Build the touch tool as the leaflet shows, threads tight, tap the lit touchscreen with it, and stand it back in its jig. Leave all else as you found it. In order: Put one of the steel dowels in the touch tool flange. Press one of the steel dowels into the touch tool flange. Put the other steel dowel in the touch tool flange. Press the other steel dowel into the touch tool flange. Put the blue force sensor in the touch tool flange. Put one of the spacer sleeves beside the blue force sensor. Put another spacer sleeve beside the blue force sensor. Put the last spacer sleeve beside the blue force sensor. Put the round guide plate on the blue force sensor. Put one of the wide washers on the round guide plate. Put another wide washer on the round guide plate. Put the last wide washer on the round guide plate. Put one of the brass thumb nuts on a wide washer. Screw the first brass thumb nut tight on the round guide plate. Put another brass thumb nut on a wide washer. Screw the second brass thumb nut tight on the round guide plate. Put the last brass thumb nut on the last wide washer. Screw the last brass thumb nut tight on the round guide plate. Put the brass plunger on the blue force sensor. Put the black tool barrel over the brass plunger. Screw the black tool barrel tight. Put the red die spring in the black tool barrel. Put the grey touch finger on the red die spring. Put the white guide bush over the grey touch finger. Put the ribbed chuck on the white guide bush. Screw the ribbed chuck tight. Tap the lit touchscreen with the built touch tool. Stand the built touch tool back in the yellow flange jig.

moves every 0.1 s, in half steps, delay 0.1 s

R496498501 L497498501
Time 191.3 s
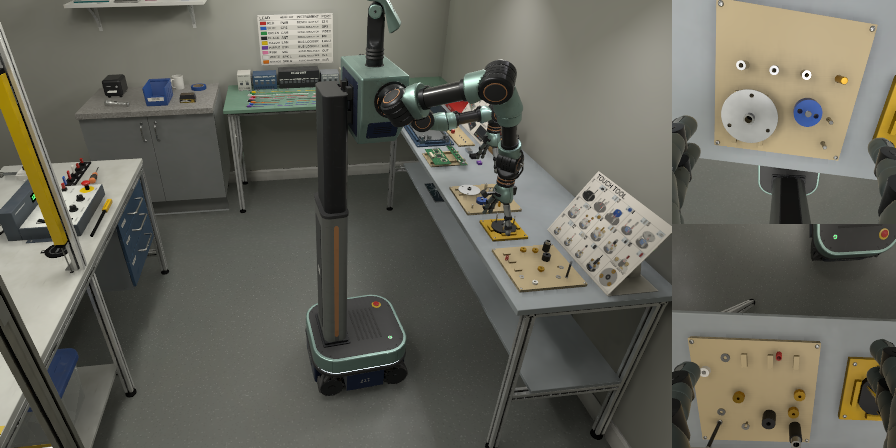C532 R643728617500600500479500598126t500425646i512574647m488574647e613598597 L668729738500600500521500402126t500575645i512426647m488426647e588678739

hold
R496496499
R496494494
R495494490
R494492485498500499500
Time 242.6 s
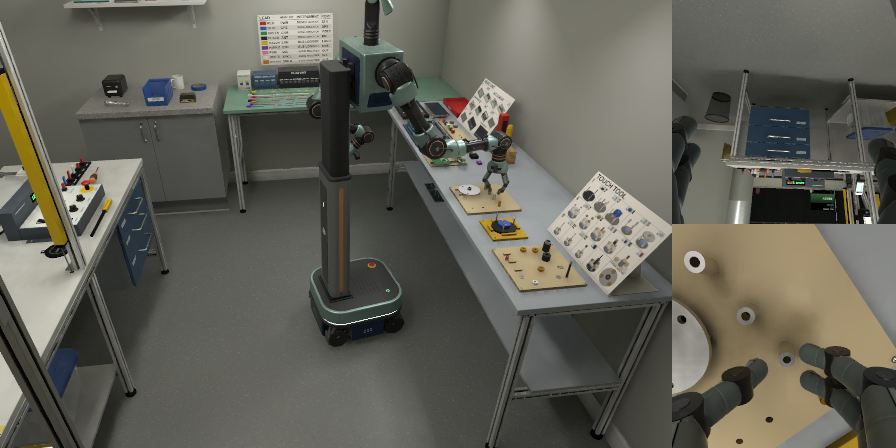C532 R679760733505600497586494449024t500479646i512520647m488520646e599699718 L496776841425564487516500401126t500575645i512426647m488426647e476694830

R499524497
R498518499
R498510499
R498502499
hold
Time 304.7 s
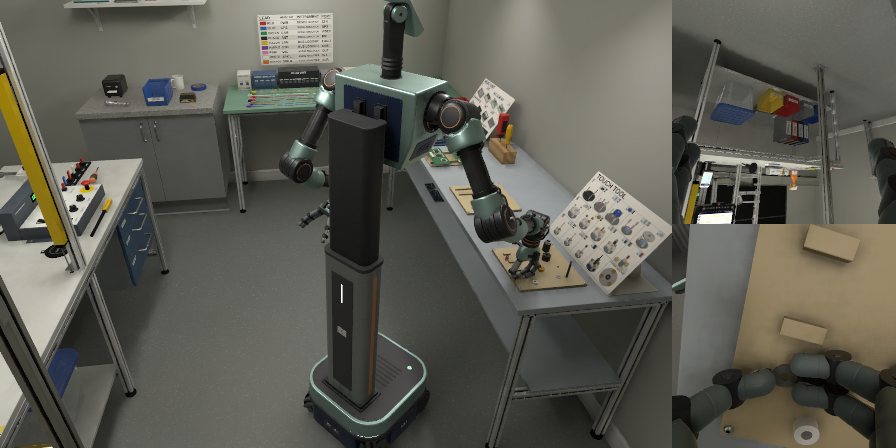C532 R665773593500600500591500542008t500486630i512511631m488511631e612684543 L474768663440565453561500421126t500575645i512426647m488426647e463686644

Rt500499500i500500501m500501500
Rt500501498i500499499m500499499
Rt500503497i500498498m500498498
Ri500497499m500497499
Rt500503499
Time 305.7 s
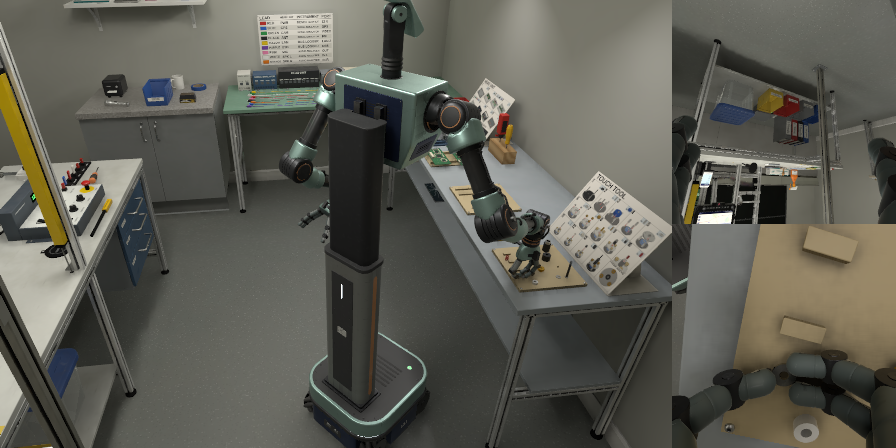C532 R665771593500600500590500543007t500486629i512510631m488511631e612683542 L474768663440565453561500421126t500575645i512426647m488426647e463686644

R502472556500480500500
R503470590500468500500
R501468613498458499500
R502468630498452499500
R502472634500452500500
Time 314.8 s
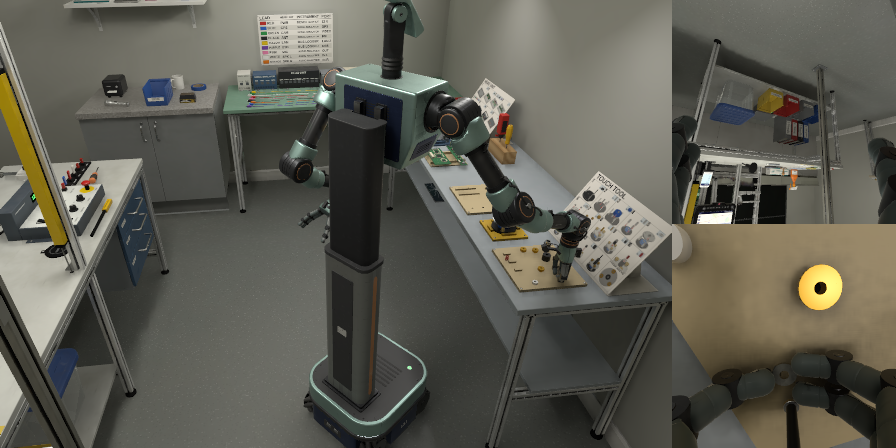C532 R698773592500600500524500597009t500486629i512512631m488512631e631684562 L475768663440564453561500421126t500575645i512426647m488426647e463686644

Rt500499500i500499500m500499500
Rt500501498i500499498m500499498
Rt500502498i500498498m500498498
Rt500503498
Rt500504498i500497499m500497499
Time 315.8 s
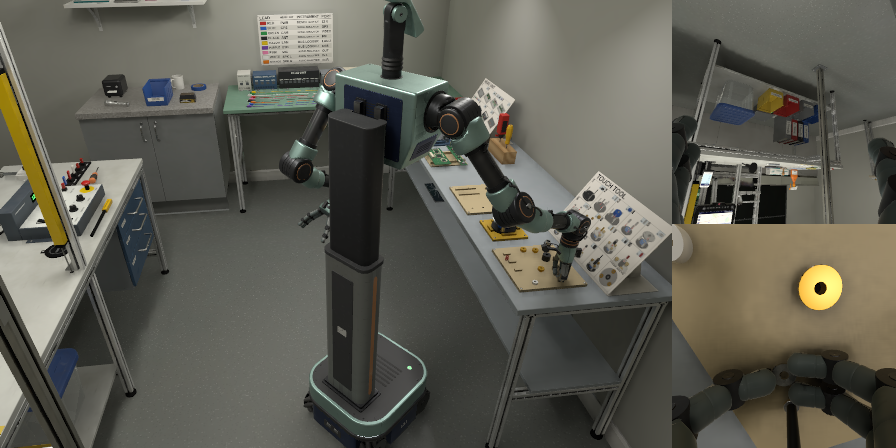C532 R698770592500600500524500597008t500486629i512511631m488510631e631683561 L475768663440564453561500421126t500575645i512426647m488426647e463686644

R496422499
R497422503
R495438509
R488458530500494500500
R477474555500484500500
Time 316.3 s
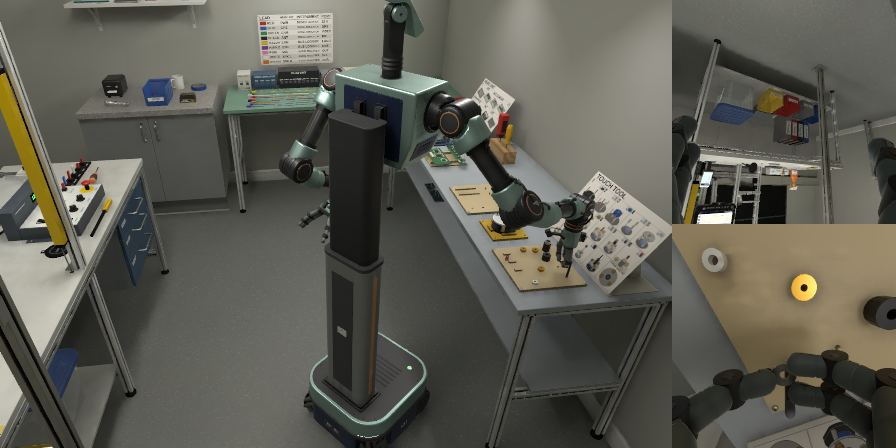C532 R698755593500600500524500597007t500486629i512511631m488510631e632677552 L474768663440564453561500421126t500575645i512426647m488426647e463686644

R462486591500476500500
R454490615500470500500
R451492625500468500500
R447496630500466500500
R448500626500466500500
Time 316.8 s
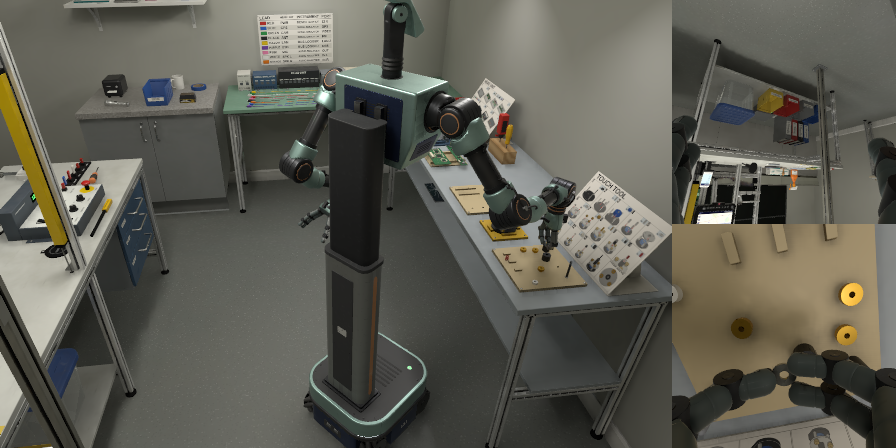C532 R687752619500600500500500600007t500486629i512511631m488510631e626690570 L475768663440565453561500421126t500575645i512426647m488426647e463686644

R448502626500466500500
R449506624500466500500
R450508620500468500500
R455510607500470500500
R463510589500476500500
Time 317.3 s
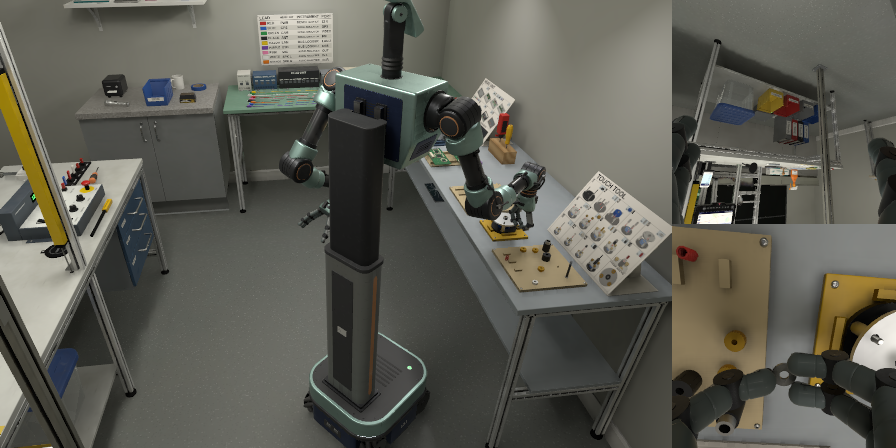C532 R674754651500600500470500596007t500486629i512511631m488510631e616695599 L475768663440564453561500421126t500575645i512426647m488426647e463686644

R474510563500482500500
R482510540500488500500
R490510522
R494510513501498498500
R497504503501498498500
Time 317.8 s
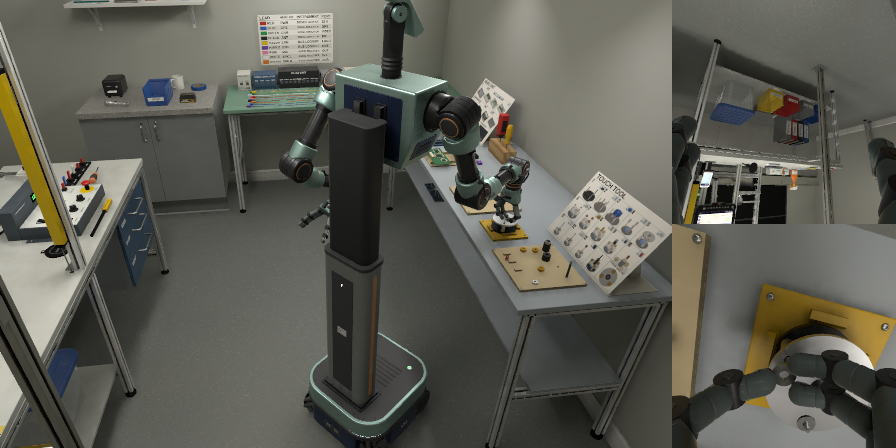C532 R669757664500600500459500591007t500486629i512511631m488510631e613694608 L474768663440564453561500421126t500575645i512426647m488426647e463686644

hold
R499498497
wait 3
R499498497
R499498496
hold
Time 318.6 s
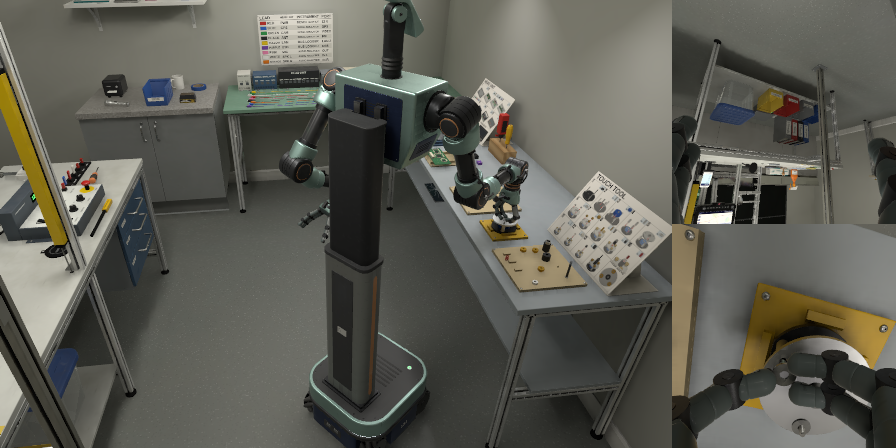C532 R669758664500600500458500591007t500486629i512511631m488510631e612695608 L474768663440564453561500421126t500575645i512426647m488426647e463686644

hold
hold
R499502497504500501500
R499506497508500503500
R499512497
R498512499
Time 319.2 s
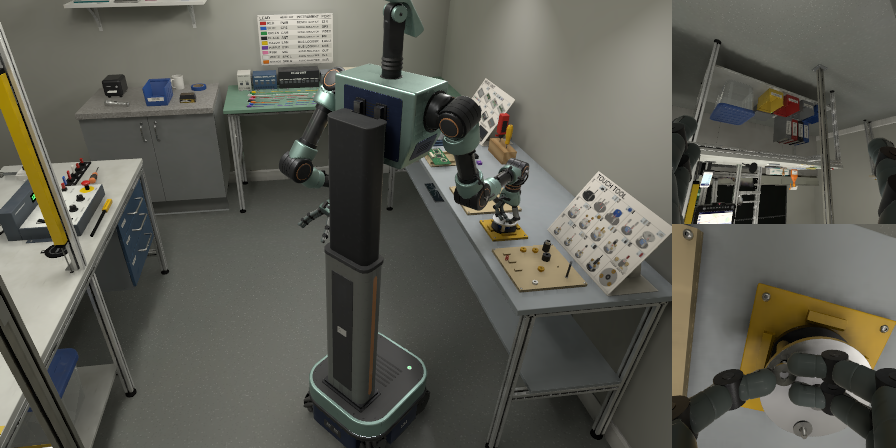C532 R669759664499600503458497591007t500486629i512511631m488510631e613695606 L474768663440564453561500421126t500575645i512426647m488426647e463686644

R498510499
R498508499
hold
R498502499
hold
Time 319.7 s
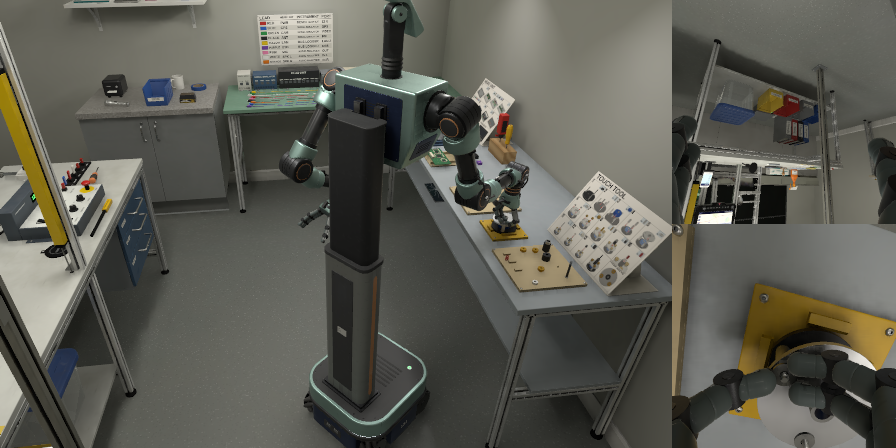C532 R669761664499600503458497591007t500486629i512510631m488510631e613695607 L474768663440564453561500421126t500575645i512426647m488426647e463686644

hold
Rt500502499i500498499m500498499
Rt500501500i500499500m500499500
Rt500499500i500501500m500501500
Rt500498500i500502500m500503500
Rt500496500i500504500m500504500
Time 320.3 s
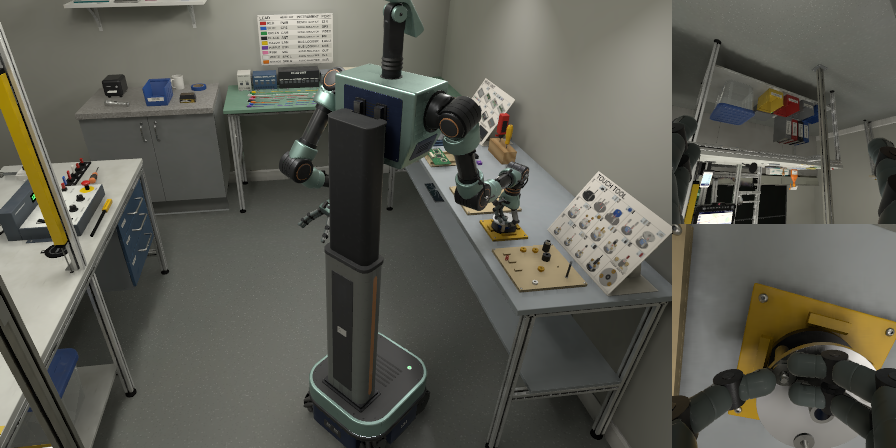C532 R669761664499600503458497591009t500485629i512511631m488511631e613695607 L474768663440564453561500421126t500575645i512426647m488426647e463686644

Rt500495500i500507500m500507500
Rt500497500
hold
hold
hold
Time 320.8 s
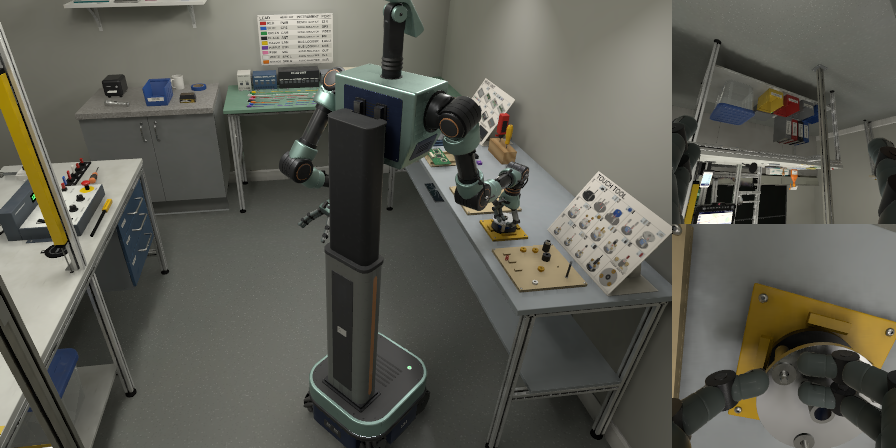C532 R669761664499600503458497591020t500481629i512518631m488518631e613695607 L474768663440564453561500421126t500575645i512426647m488426647e463686644

R499496497
R499488497
R499478497
R498466499
R498458499
R498462499
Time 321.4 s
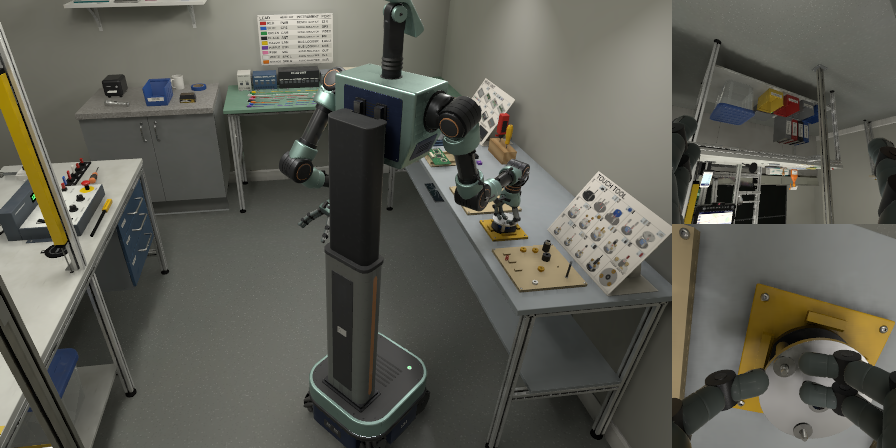C532 R669757664499600503458497591020t500481629i512518631m488518631e613695606 L474768663440564453561500421126t500575645i512426647m488426647e463686644

R499472497
hold
hold
R500498500
hold
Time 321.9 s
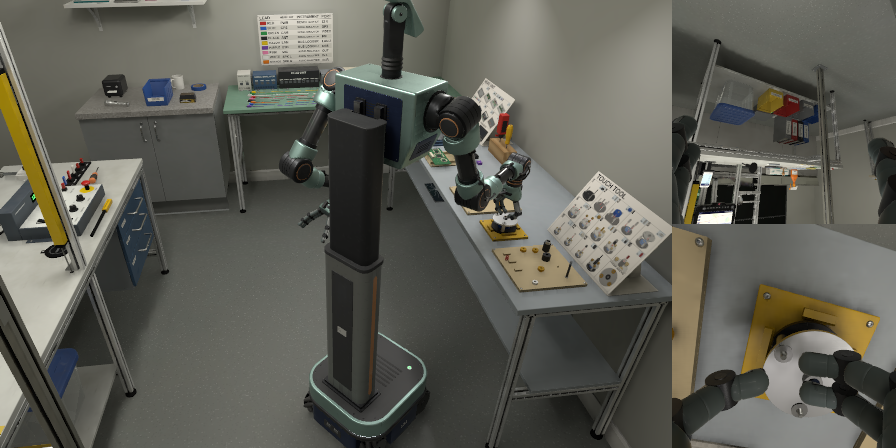C532 R669752664499600503458497591020t500481629i512518631m488518631e613695606 L474768663440564453561500421126t500575645i512426647m488426647e463686644

hold
Rt500494506i500507506m500506506
Rt500478515i500524515m500523515
Rt500460517i500543517m500543517
Rt500455510i500548509m500548509
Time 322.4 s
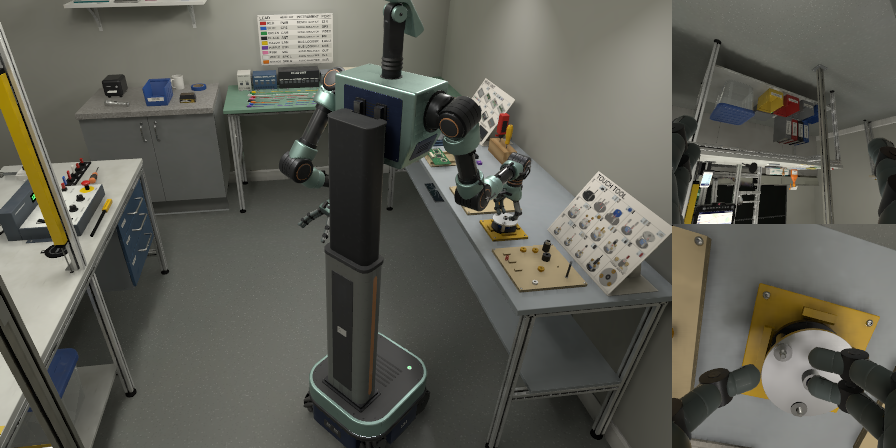C532 R669752664499600503458497591078t500453646i512549648m488548648e613695606 L474768663440564453561500421126t500575645i512426647m488426647e463686644

Rt500468503
Rt500480498i500517498m500518498
hold
hold
R499496497t500504500i500496500m500496500
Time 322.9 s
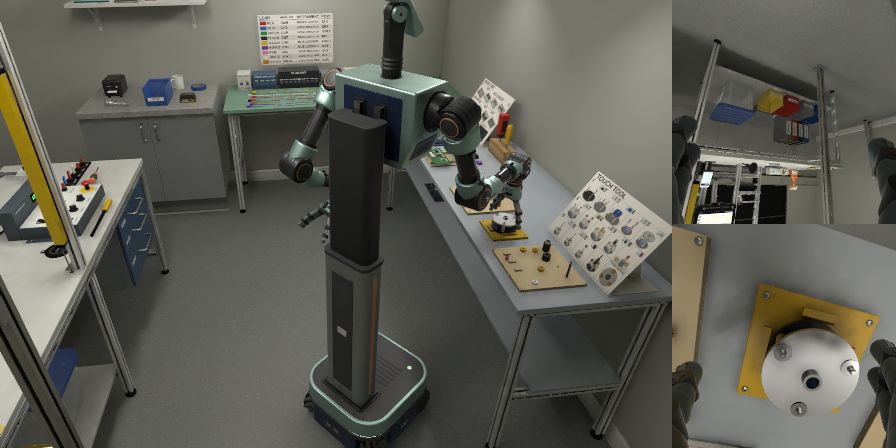C532 R669752664499600503458497591126t500426646i512574647m488575647e613695606 L474768663440564453561500421126t500575645i512426647m488426647e463686644

R499494497t500512500i500488500m500487500
R500492494500498500500
R502492488500496500500t500510499i500490499m500490499
R504494482500494500500t500507499i500490499m500490499
R506496477500492500500i500489500m500489500
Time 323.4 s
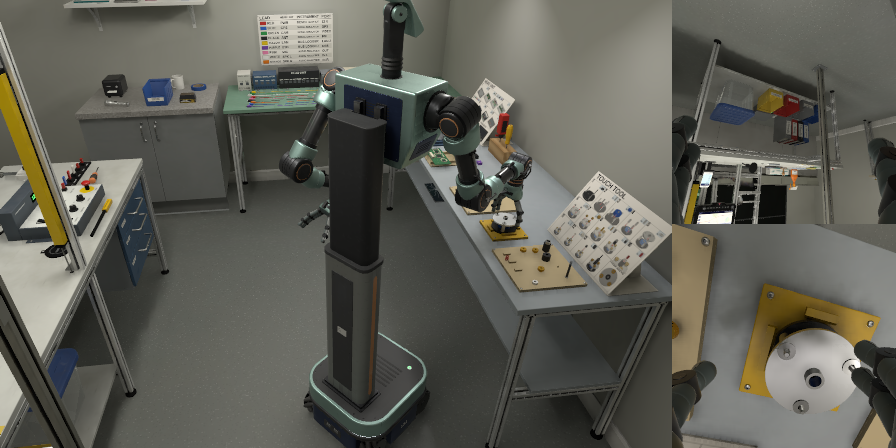C532 R669751662499600503456497590101t500440646i512559647m488558647e613695604 L474768663440564453561500421126t500575645i512426647m488426647e463686644

R507498473500490500500t500505500i500488500m500488500
R507502468500488500500t500506500i500488500m500488500
R509504463500488500500t500507500i500488500m500488500
R512506460500486500500t500508500i500488500m500488500
R513510456500484500500t500509500i500488500m500488500
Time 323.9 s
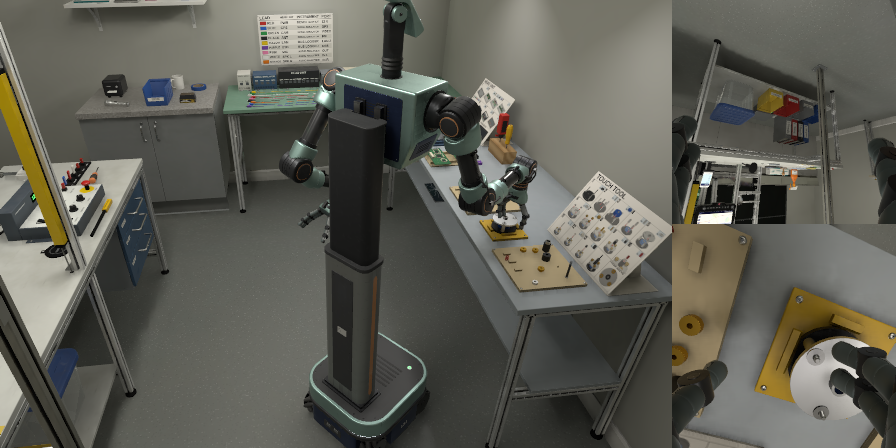C532 R673752653499600503445497584072t500450646i512539647m488539647e616696597 L474768663440564453561500421126t500575645i512426647m488426647e463686644

R512514453500484500500t500509500i500488500m500488500
R512514453500484500500t500509500i500488500m500488500
R514514454500484500500t500509500i500490500m500494500
R512514460500484500500t500512500i500495500m500495500
R511514462500486500500t500512500i500496500m500496500
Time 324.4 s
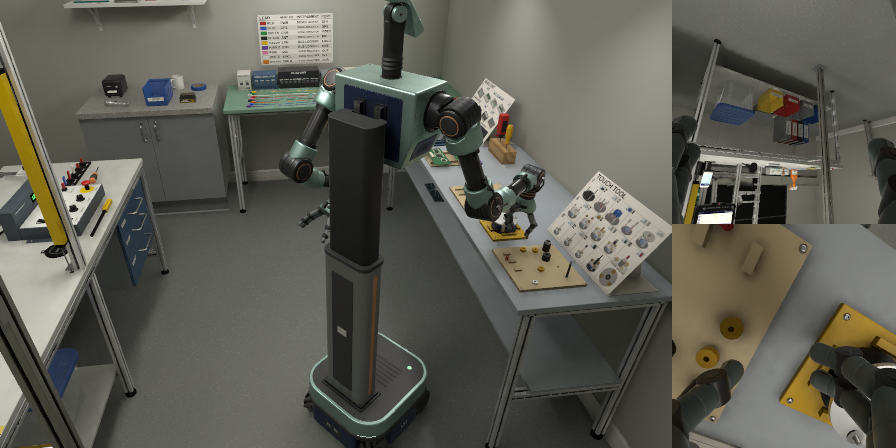C532 R676756643498600503435497576046t500463646i512526647m488528647e618695588 L474768663440564453561500421126t500575645i512426647m488426647e463686644

R508514465500488500500t500512500i500498500
R507514468500488500500t500502499i500496499m500496499
R508514471500490500500t500503500i500499500m500499500
R507512475500492500500t500502500i500498500m500498500
R505510479500494500500t500507499i500497499m500496499
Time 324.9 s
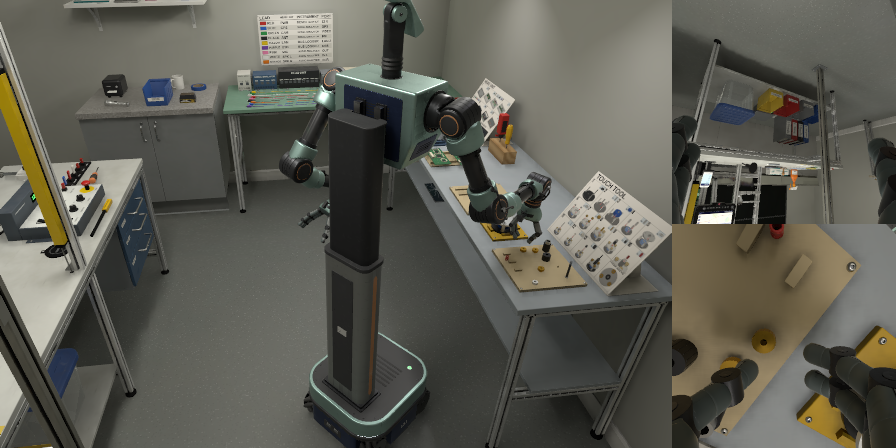C532 R678760634497600502428497569032t500473645i512523646m488523646e620694582 L474768663440564453561500421126t500575645i512426647m488426647e463686644

R503510484500494500500t500501500i500501500m500499500
R502510488500494500500t500501500m500501500
R501508490
R501506492
R500504494500498500500
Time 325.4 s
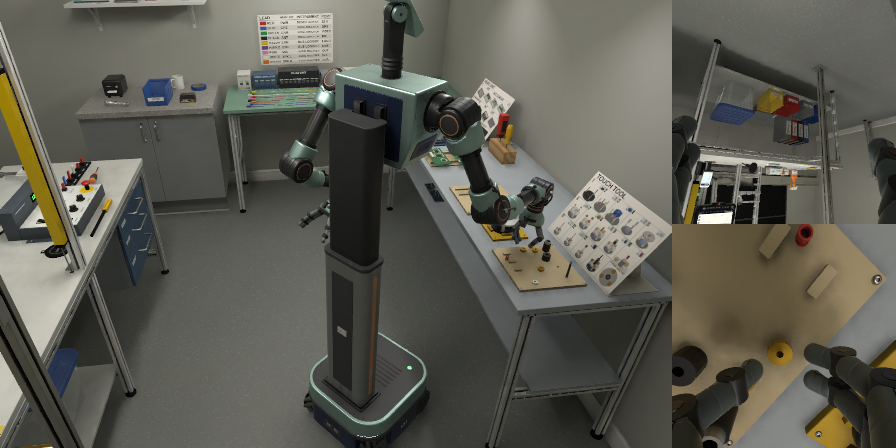C532 R679762632497600502425496567031t500475645i512524646m488523646e620694580 L474768663440564453561500421126t500575645i512426647m488426647e463686644

R499504496
R499504496
R499504497
hold
hold
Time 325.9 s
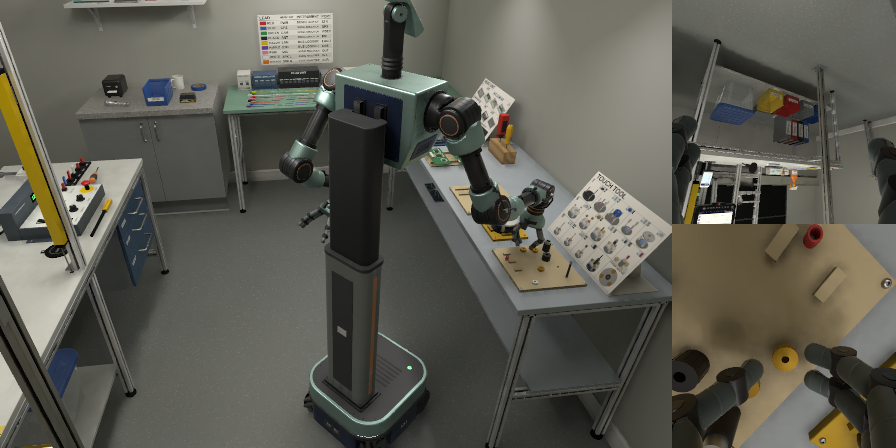C532 R679764631497600502425496566031t500475645i512524646m488523646e620694580 L475768663440564453561500421126t500575645i512426647m488426647e463686644

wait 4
R499498502
hold
hold
hold
R499510497501500498500
R497520497
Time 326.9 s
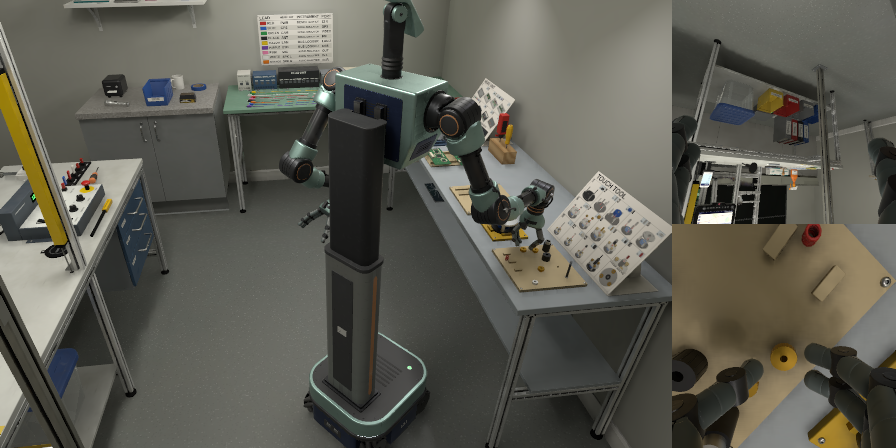C532 R680764631497600502425496566031t500475645i512524646m488523646e620694580 L475768663440564453561500421126t500575645i512426647m488426647e463686644

R497524497
R498518499
R500510500
hold
hold
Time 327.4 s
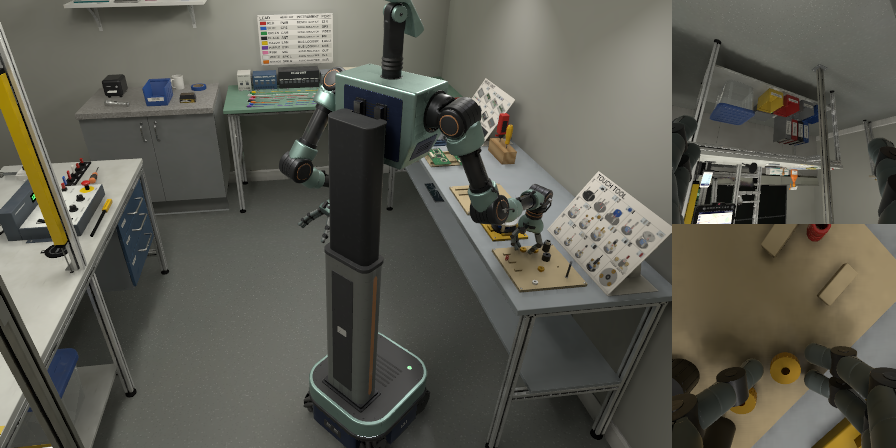C532 R679769631498600502425497566031t500476645i512524646m488523646e620694581 L474768663440564453561500421126t500575645i512426647m488426647e463686644

Rt500503500i500496500m500497500
Rt500504500m500496500
Ri500496500
Rt500504500i500496500m500496500
Rt500504500i500496500m500496500
Rt500504500i500496500m500496500
Rt500504500i500496500m500496500
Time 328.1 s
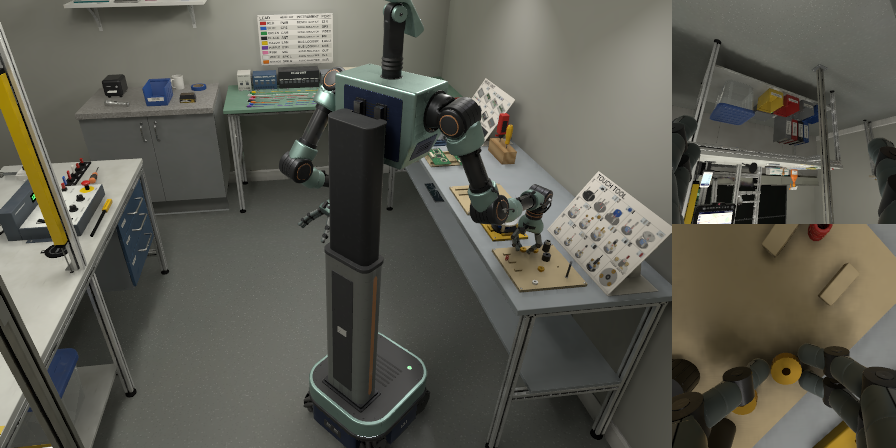C532 R679769631498600502425497566019t500481645i512518646m488517646e620694581 L474768663440564453561500421126t500575645i512426647m488426647e463686644

Rt500504500i500496500m500496500
Rt500499500i500495500m500499500
Rt500503499i500498499m500498499
Rt500509496i500494497m500493497
Rt500515494i500491496m500489496
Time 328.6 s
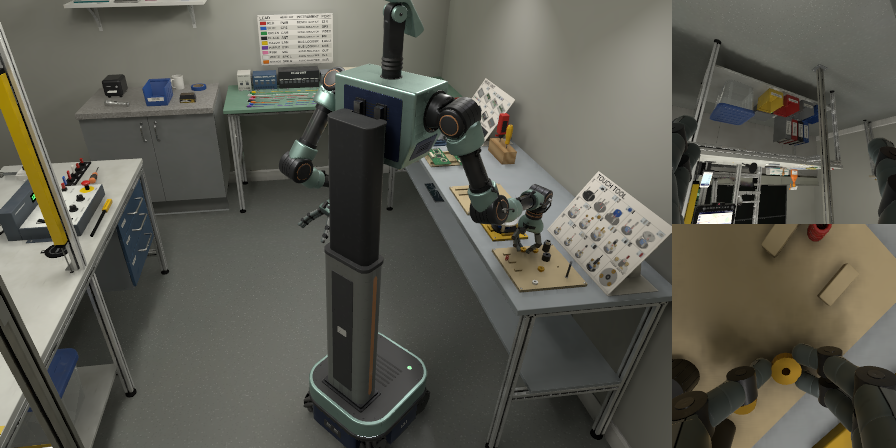C532 R679769631498600502425497566015t500483645i512514647m488515646e620694581 L474768663440564453561500421126t500575645i512426647m488426647e463686644

Rt500515494i500490496m500489496
Rt500514494m500489496
Ri500490496m500488496
hold
hold
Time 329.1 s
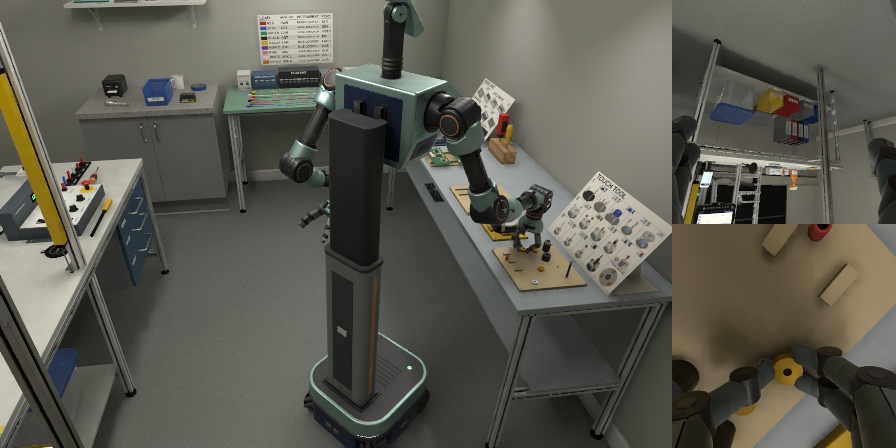C532 R679769631498600502425497566012t500485644i512514646m488514646e620694581 L475768663440564453561500421126t500575645i512426647m488426647e463686644

R499486502500498500500
R499474508500492500500
R502464530500474500500
R504458556500452500500
R507454583498430499500
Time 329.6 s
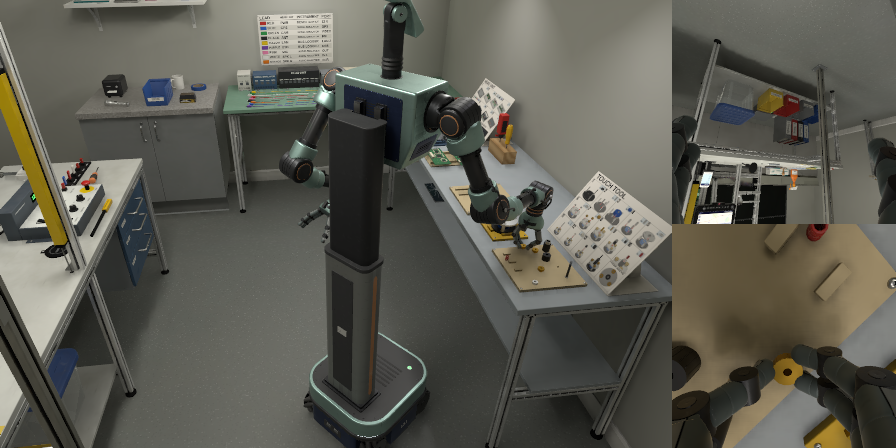C532 R680762637497600502414496551011t500485644i512513646m488514646e621694585 L474768663440565453561500421126t500575645i512426647m488426647e463686644

R508456598498418499500
R508460604500412500500
R507464602500412500500
R508470594501418498500
R506476587501424498500
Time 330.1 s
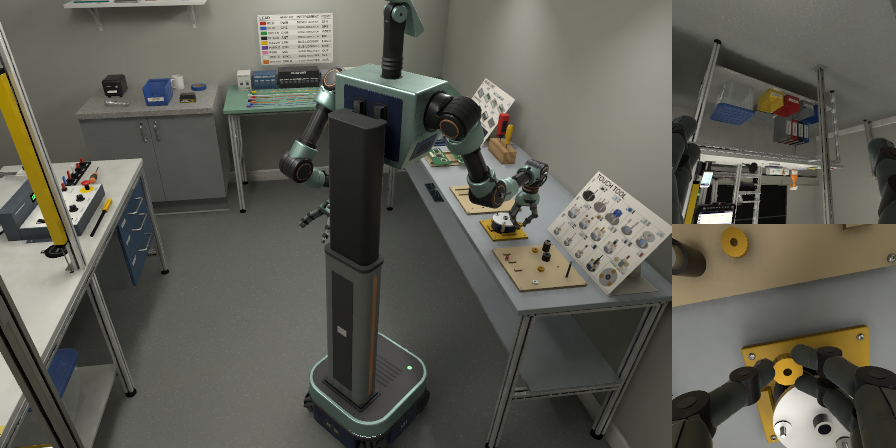C532 R682754660497600499401497486011t500485644i512513646m488514646e625688610 L475768663440564453561500421126t500575645i512426647m488426647e463686644

R505486565500440500500
R503494547500458500500
R501502528501474498500
R499506515501486498500
R499504504
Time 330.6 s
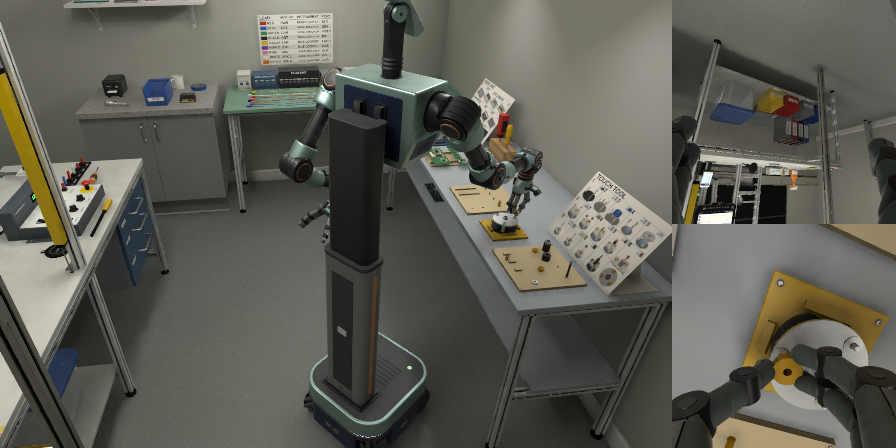C532 R683752674498600498415497447011t500485644i512513646m488514646e627682621 L475768663440564453561500421126t500575645i512426647m488426647e463686644

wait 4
R499498497
hold
hold
R499498497
hold
hold
R501504498502498505500
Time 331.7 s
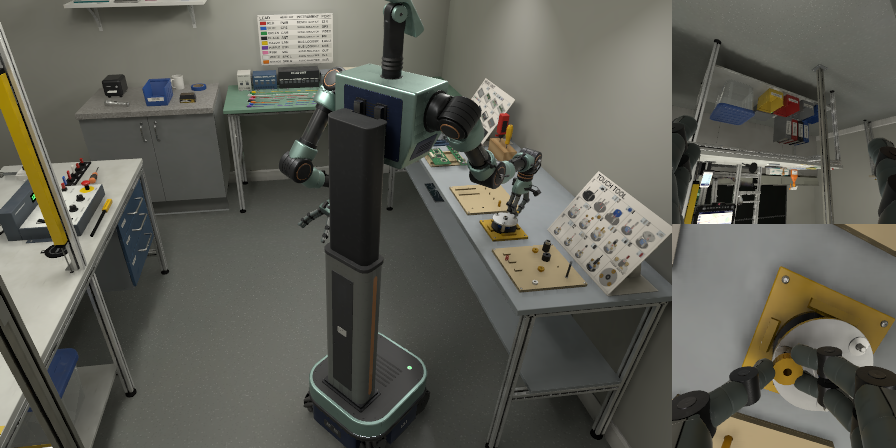C532 R683753674498600498416497446011t500485644i512513646m488514646e627682621 L474768663440564453561500421126t500575645i512426647m488426647e463686644

R503510499506498508500
R503512499504500506500
R501512498
R498506499
R498502499t500513495m500487495
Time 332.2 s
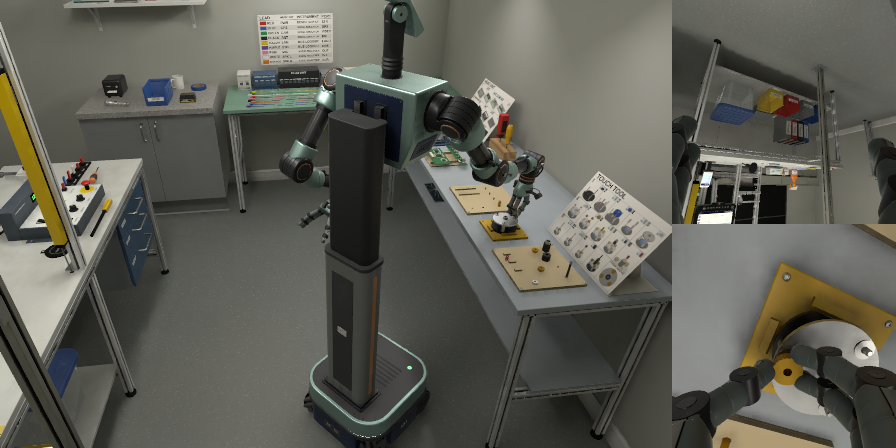C532 R684756674494600500416495446011t500485644i512513646m488514646e630680622 L474768663440564453561500421126t500575645i512426647m488426647e463686644

hold
hold
R499502497500548500500
R499502496502594501500
R498500495502618501500
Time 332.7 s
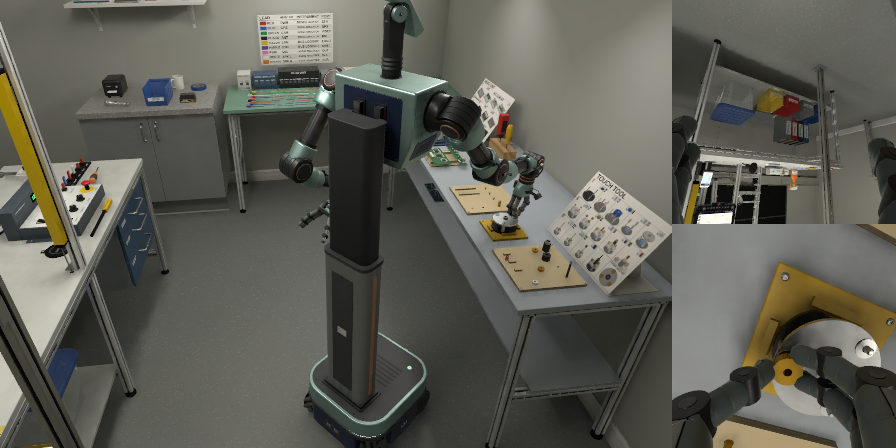C532 R684756674494600501407495465011t500485644i512513645m488514646e629681621 L474768663440564453561500421126t500575645i512426647m488426647e463686644

R498500495502622501500
R498502495500620500500
R495502496500622500500
R495500496500622500500
R495502496502622501500
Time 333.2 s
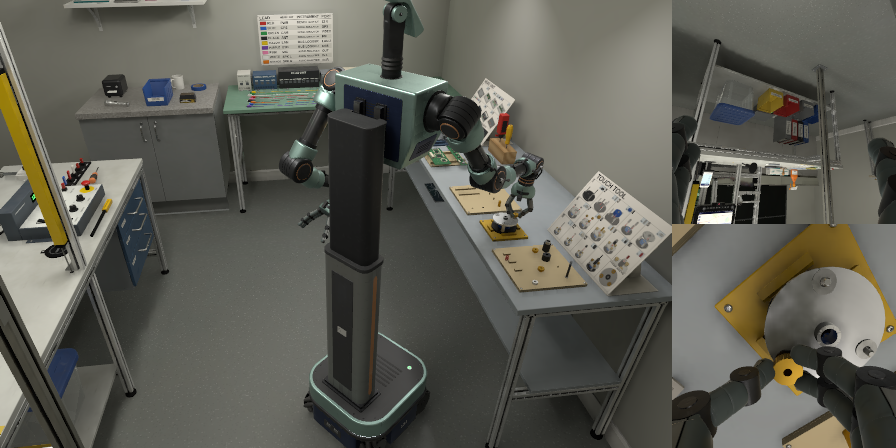C532 R683756673499600506423495564011t500485645i512513645m488514646e626685616 L474768663440564453561500421126t500575645i512426647m488426647e463686644

R494502498502622501500
R494500498500620500500
R496500501500620500500
R496502501500618500500
R496500501502618501500
